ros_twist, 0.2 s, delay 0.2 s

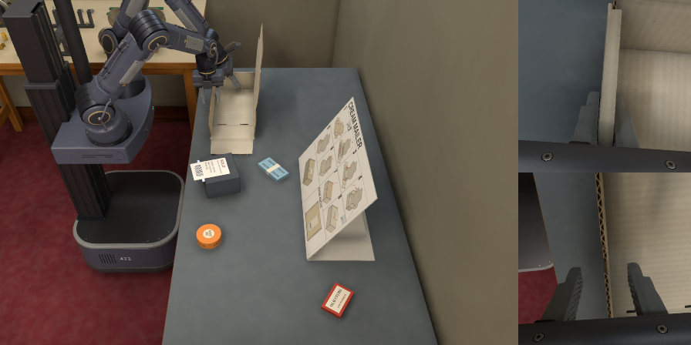R 415 18 837, 4 0 -100, 100 0 4, 44. L 513 168 808, 48 2 -88, -1 -100 -2, 10. Base. Camera 580 -1431 1873, 1 71 -70, 100 -1 0

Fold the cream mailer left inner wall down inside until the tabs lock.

right_twist: {linear: {x: -0.044, y: -0.009, z: 0.047}, angular: {x: 0.59, y: 0.08, z: 0.04}}
right_gripper: {position: 0.004}
left_twist: {linear: {x: -0.003, y: 0.046, z: 0.006}, angular: {x: 0.00, y: 0.00, z: 0.00}}
left_gripper: {position: 0.007}
cmd_vel: {linear: {x: 0.000, y: 0.000}, angular: {z: 0.00}}
